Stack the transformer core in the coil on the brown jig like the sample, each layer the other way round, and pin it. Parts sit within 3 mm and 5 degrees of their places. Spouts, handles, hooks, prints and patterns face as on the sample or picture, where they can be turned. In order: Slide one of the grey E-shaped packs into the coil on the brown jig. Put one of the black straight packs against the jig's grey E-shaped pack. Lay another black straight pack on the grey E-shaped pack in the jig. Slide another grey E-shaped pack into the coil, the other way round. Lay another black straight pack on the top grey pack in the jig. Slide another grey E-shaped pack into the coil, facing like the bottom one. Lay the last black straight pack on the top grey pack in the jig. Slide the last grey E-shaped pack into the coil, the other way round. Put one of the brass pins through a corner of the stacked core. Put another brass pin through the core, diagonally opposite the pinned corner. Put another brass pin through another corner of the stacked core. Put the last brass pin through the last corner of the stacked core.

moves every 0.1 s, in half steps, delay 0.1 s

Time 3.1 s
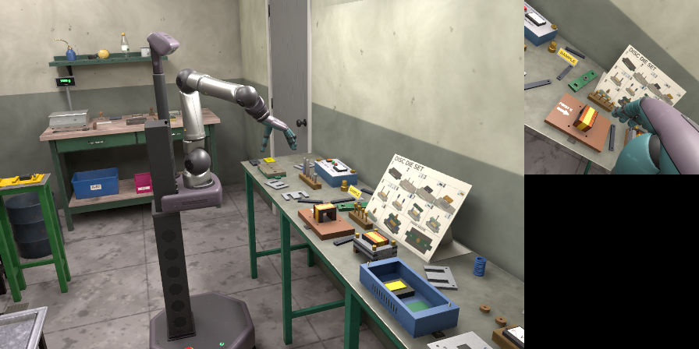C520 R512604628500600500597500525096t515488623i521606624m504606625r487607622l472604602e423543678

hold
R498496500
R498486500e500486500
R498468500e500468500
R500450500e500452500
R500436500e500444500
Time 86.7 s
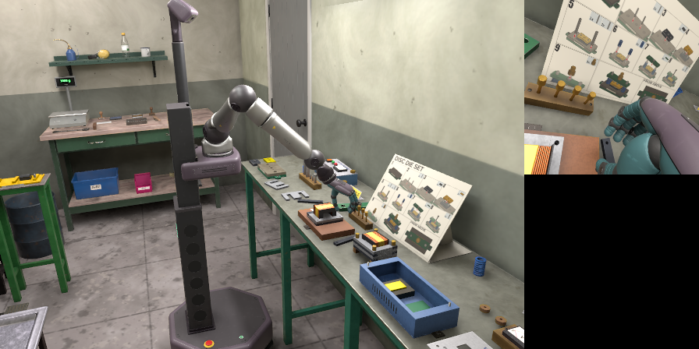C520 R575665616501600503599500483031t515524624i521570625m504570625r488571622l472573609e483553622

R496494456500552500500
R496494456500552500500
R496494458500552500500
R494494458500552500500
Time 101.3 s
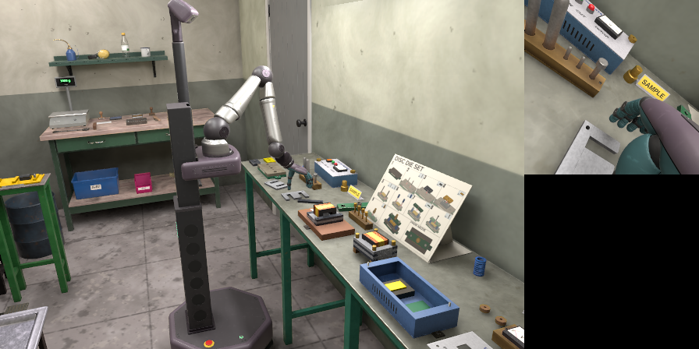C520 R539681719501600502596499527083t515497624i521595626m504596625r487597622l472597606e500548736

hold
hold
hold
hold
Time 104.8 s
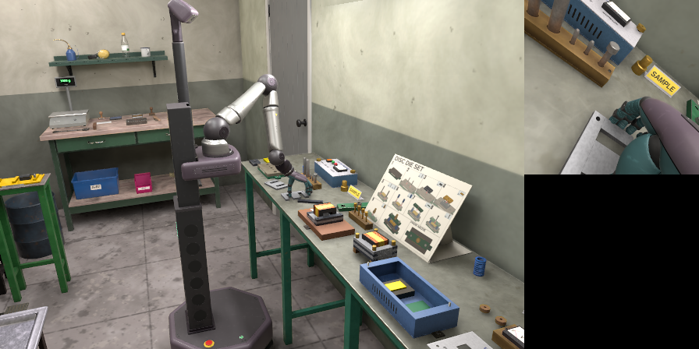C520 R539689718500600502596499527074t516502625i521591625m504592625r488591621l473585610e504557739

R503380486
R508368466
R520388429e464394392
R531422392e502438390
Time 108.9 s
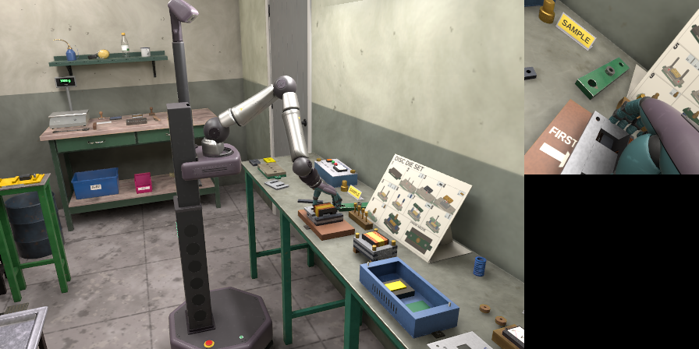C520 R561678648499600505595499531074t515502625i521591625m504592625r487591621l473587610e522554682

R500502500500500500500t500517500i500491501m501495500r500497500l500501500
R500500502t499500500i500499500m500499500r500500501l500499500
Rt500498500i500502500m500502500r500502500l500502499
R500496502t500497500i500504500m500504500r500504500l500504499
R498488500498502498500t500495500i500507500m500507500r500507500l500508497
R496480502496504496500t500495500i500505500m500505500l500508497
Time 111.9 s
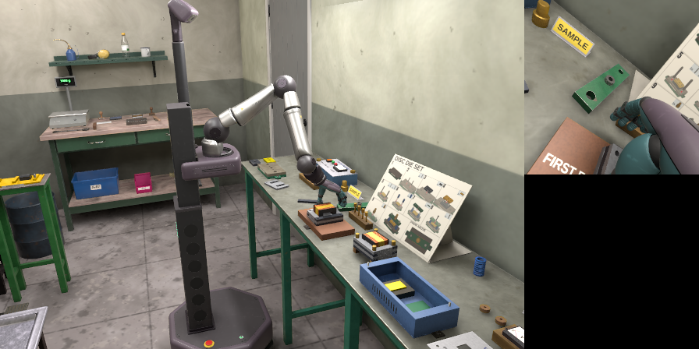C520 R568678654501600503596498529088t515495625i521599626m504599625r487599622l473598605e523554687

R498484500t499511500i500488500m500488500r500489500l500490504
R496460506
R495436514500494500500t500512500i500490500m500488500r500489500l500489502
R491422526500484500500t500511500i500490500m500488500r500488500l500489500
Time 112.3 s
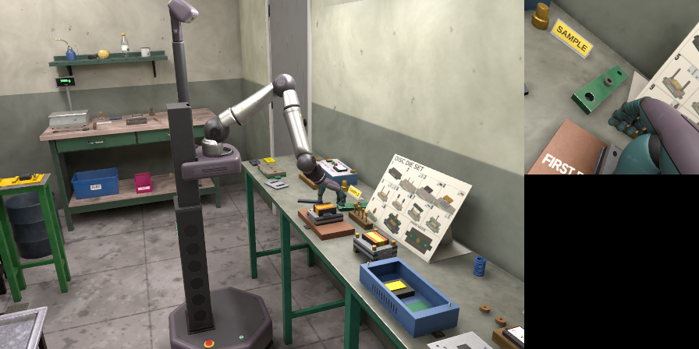C520 R567675654501600503596498529068t515505625i521588626m504588625r487589622l473589609e522553687

R486430539500472500500t500510500i500489500m500488500r500488500l500490499
R482454549500462500500t500510500i500489500m500488500r500488500l500490500
R481476557500454502500t500509500i500495500m500495500r500495500l500495500
R479492561500450502500t500504500i500494500m500496500r500495500l500496500
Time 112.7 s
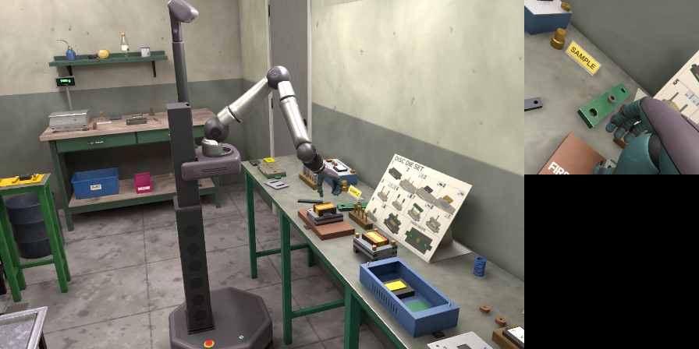C520 R566665660500600503591498542042t515517625i521575626m504573625r487575622l473575609e516545690

R479496563500450502500t500503500
R477498563500450502500t500502499i500497499
R477498565502448502500t501510498i500494499m500496499
R477498565502448502500t500503500i500498500m500499500
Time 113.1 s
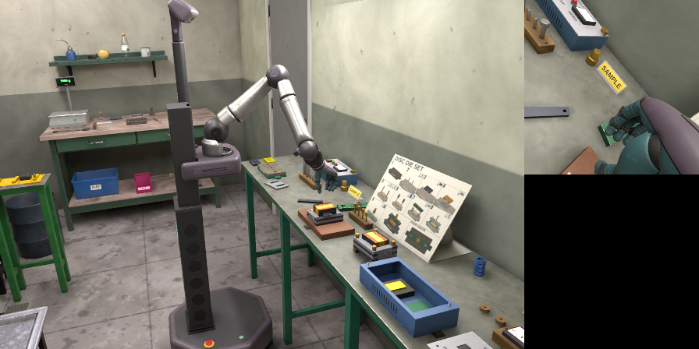C520 R563665670498600503576500565033t515522624i521570625m504571625r487571622l473573609e515544692

R479500565500448502500t500506499i500496499m500498499
R477500563500448500500t499497501i500503501m500501501
R477500563500448500500i500503500
R477498563500450500500t500496501
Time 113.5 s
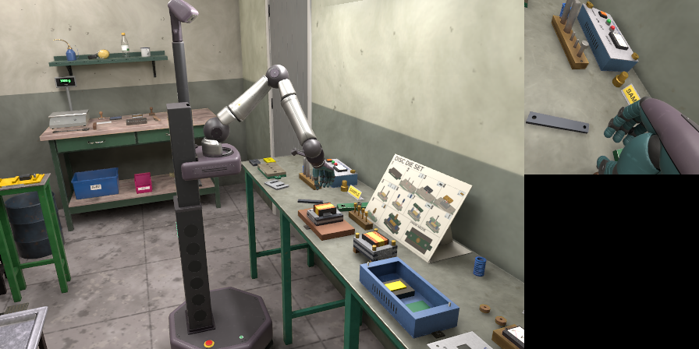C520 R560665680497600502555500584028t515526624i521569625m504569625r487571622l473573609e515544695

R479498565500450502500i500501500m500501500
R479498565500450502500
R479516561500452502500
R483546551500458502500
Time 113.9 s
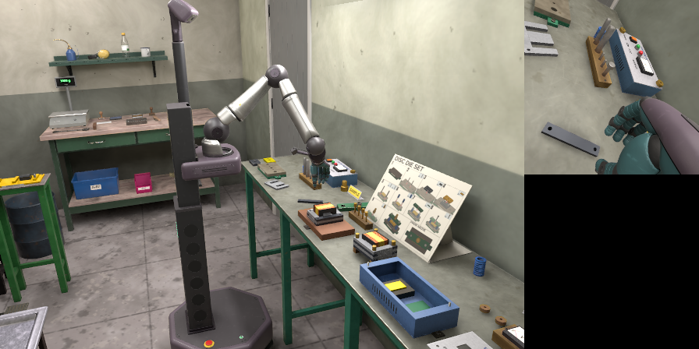C520 R557665690496600501531500595032t515524625i521570625m504571626r487571622l473573609e515544699

R486572537500468500500
R491588522
R495584510
R496570502
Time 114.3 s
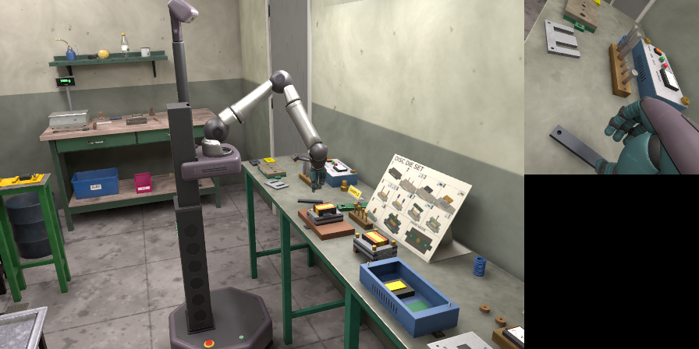C520 R555675696495600500514501599032t515524625i521570625m504571626r487571622l473573609e519550702

R498548500500500500500
R498528498
hold
hold
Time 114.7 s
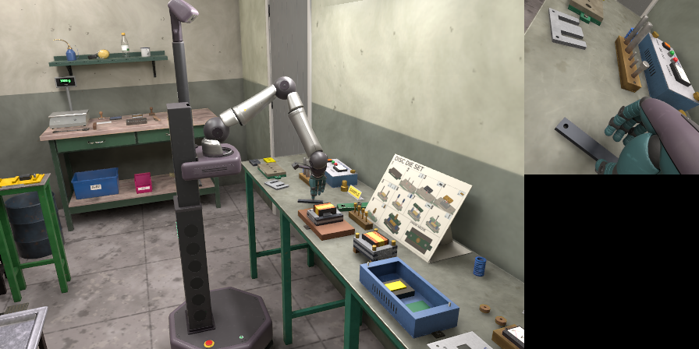C520 R555683696495600500514500599032t515524625i521570625m504571626r487571622l473573609e523557701

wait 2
R498498500
hold
R498506500
R496520500
R496532500
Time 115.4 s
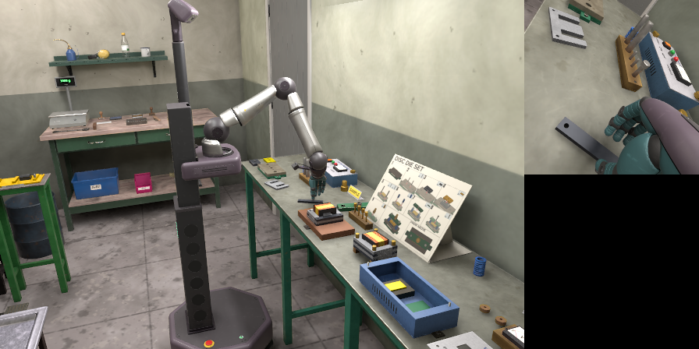C520 R555684696495600500514500599032t515524625i521570625m504571626r487571622l473573609e523558701

R498536498
R498530498
hold
hold
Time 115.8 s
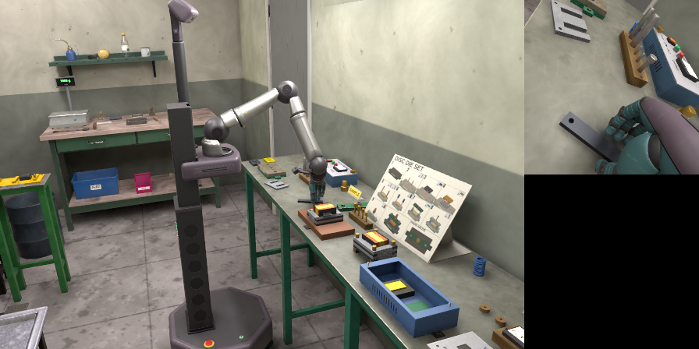C520 R554689696495600500514500599032t515524625i521570625m504571626r487571622l473573609e525562700

hold
hold
Rt500506500i500495500m500495500r500494500l500495500
hold
Rt500506500i500495500r500494500l500495500
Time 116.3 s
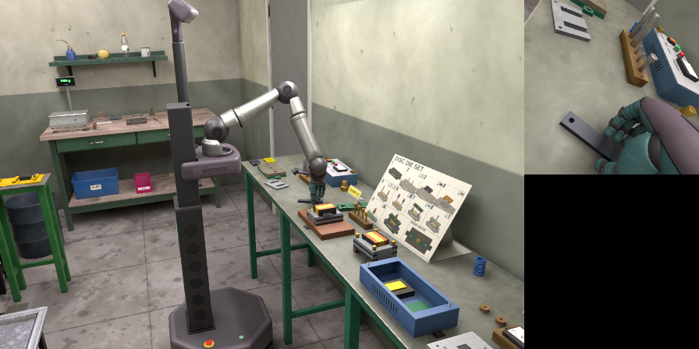C520 R554689696496600500514500599027t515525625i521568625m504568625r487568622l473570609e526562700

Rt500506499i500495500m500495500r500494500l500495500
Rt500506499i500495500r500494500l500495500
Rt500505500i500499500m500496501r500494500l500495500
Rt500499500m500496500r500494500l500495500
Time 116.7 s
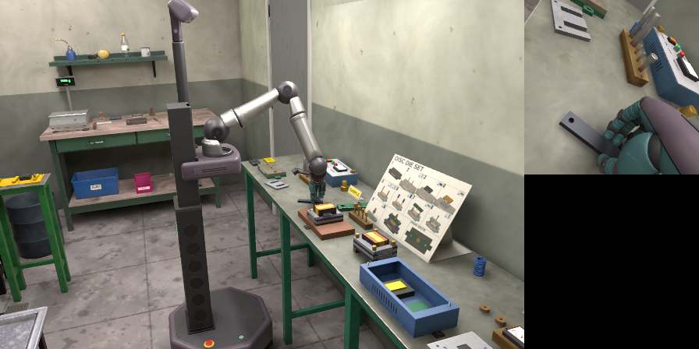C520 R555689697496600500514500599018t515530625i521563626m504562625r487560622l472563609e526562700

Rm500498500r500499499l500495500
Rt500509497i500494498m500499499r500497499l500497500
Rt501518495i499490497m500498499
Rt501523493i499488497m500496499
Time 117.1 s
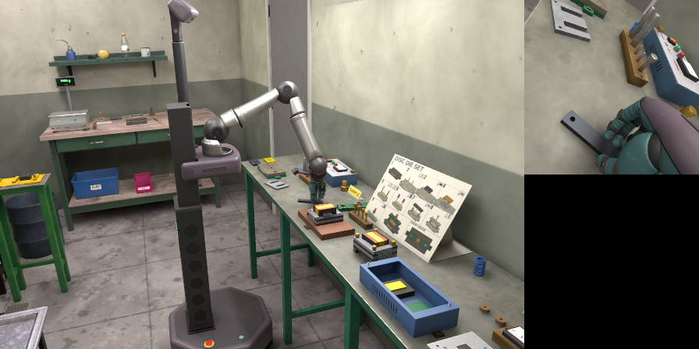C520 R555689697496600500514500599016t516530624i521562625m504561625r487558622l472558609e526562700

Rt501521493m500496498r501497499
Ri500488496r501496499
hold
hold
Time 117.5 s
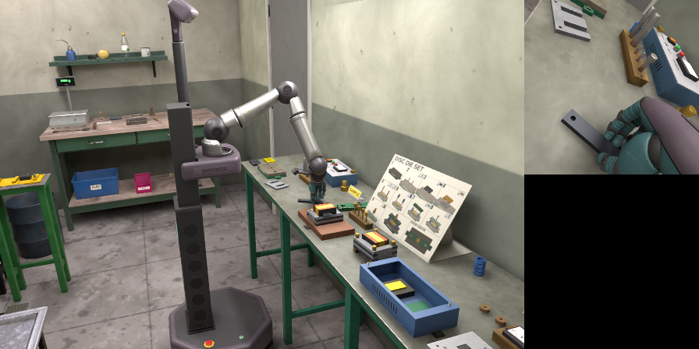C520 R555689696496600500514500599015t516532624i521562626m504561625r487558622l472558609e526562700

R496488500
R496472500
R498444500
R500418498
R501388490500496500500
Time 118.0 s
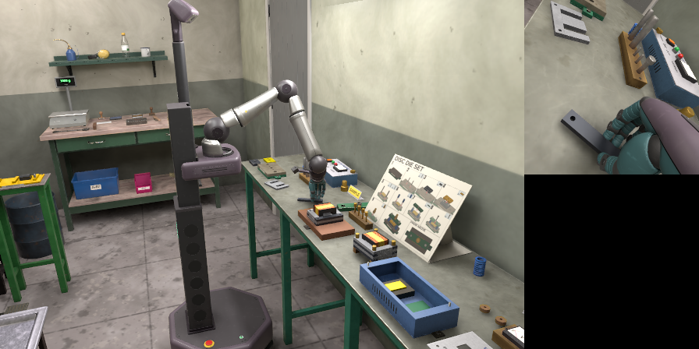C520 R554686697495600500514500599015t516532624i521562625m504561625r487558622l472558609e524560701

R505374478500492500500
R513386447500480500500
R524412415500468500500
R534446384500456502500
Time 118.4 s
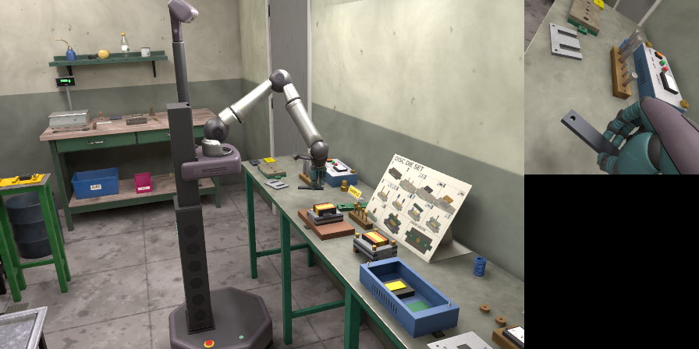C520 R555669694496600500510500599015t516532624i521562625m504561625r487558622l472558609e518548701

R537474370500450502500
R539490364500448502500
R537496362500448500500t499519493m500496499
R537500366500450500500
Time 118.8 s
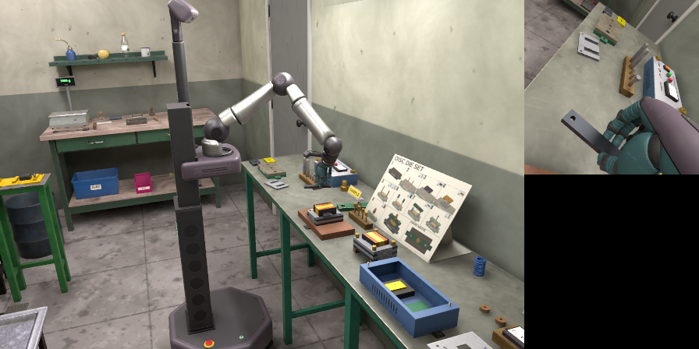C520 R561663676496600499486500599015t516532624i521562625m504561625r487558622l472558609e522553693

R534506378500454500500
R523528409500466500500
R515550441
R506558468498490500500
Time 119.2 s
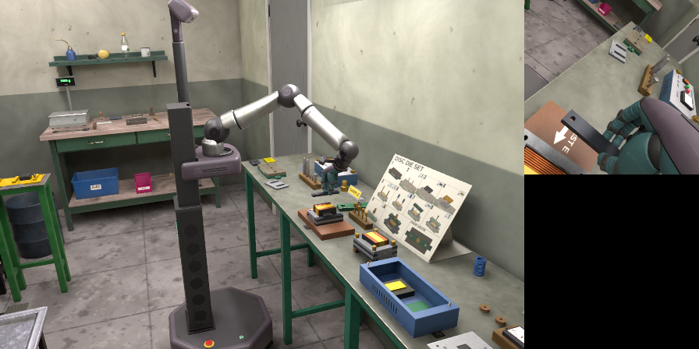C520 R567664656496600498462500592015t516532624i521562625m504561625r487558622l472558609e527565681

R503552484
R501534490
hold
hold
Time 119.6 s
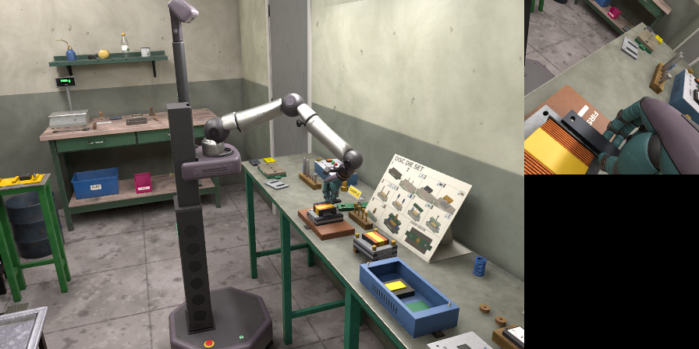C520 R568672652496600498458500591015t516532624i521562625m504561625r487558622l472558609e530573678

hold
hold
R498502498
R500506496502498502500
R500510494
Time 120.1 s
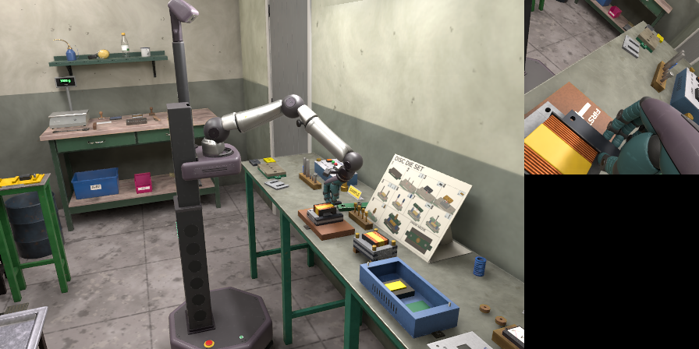C520 R568673651496600497458501591015t516532624i521562625m504561625r487558622l472558609e530573677

R500510496
hold
hold
hold
